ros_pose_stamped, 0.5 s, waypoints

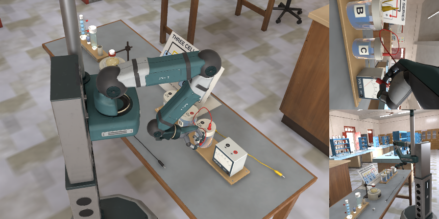R 425 -35 135, 57 -50 -66, 78 58 23, 0, tips 17 35 106, 19 55 107, 6 44 63. Base. Camera -8 -966 1293, 19 70 -69, 97 -22 5
pose: {position: {x: 0.4246, y: -0.0354, z: 0.1351}, orientation: {x: 0.450, y: 0.791, z: -0.084, w: 0.406}}
gripper: {position: 0.0000}
thumb: {thumb_x: 0.0172, thumb_y: 0.0353, thumb_z: 0.1059}
index: {index_x: 0.0188, index_y: 0.0555, index_z: 0.1075}
middle: {middle_x: 0.0062, middle_y: 0.0445, middle_z: 0.0631}
base: {forward: 0.0000, left: 0.0000, turn_left: 0.000}

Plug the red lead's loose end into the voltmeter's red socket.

pose: {position: {x: 0.5092, y: -0.0973, z: 0.1812}, orientation: {x: 0.375, y: 0.730, z: -0.185, w: 0.540}}
thumb: {thumb_x: 0.0188, thumb_y: 0.0477, thumb_z: 0.0994}
index: {index_x: 0.0217, index_y: 0.0425, index_z: 0.0995}
middle: {middle_x: 0.0063, middle_y: 0.0446, middle_z: 0.0631}
base: {forward: 0.0001, left: 0.0000, turn_left: 0.000}
